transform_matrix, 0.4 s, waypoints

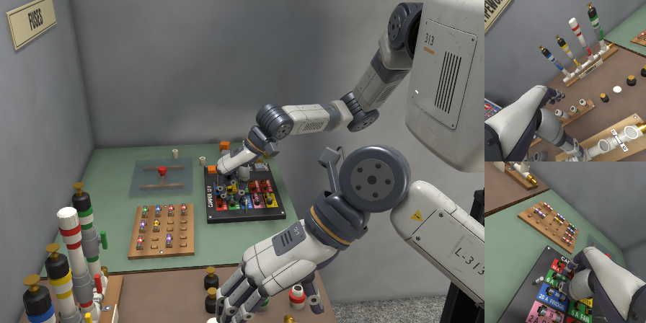R 471 -255 36, 0 0 -100, 100 -4 0, 3, tips 15 35 124, 16 61 125, 6 45 63, -10 43 56, -22 42 51. L 471 298 204, 0 1 -100, -100 0 0, 96, tips 15 12 123, 21 -106 124, 4 -106 125, -13 -107 122, -28 -104 102. Base. Camera 557 707 629, -10 -88 -46, -99 11 0
right matrix: 0.038 0.999 0.000 0.471 0.999 -0.038 0.003 -0.255 0.003 0.000 -1.000 0.036; gripper: 0.003; thumb: 0.015 0.035 0.124; index: 0.016 0.061 0.125; middle: 0.006 0.045 0.063; ring: -0.010 0.043 0.056; little: -0.022 0.042 0.051
left matrix: 0.000 -1.000 0.000 0.471 -1.000 0.000 0.007 0.298 -0.007 0.000 -1.000 0.204; gripper: 0.096; thumb: 0.015 0.012 0.123; index: 0.021 -0.106 0.124; middle: 0.004 -0.106 0.125; ring: -0.013 -0.107 0.122; little: -0.028 -0.104 0.102
base: 0.000 0.000 0.000

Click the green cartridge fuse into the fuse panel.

right matrix: 0.038 0.999 -0.001 0.473 0.999 -0.038 -0.006 -0.256 -0.006 -0.001 -1.000 0.049; gripper: 0.000; thumb: 0.015 0.038 0.125; index: 0.016 0.058 0.126; middle: 0.006 0.043 0.075; ring: -0.010 0.040 0.066; little: -0.021 0.039 0.060
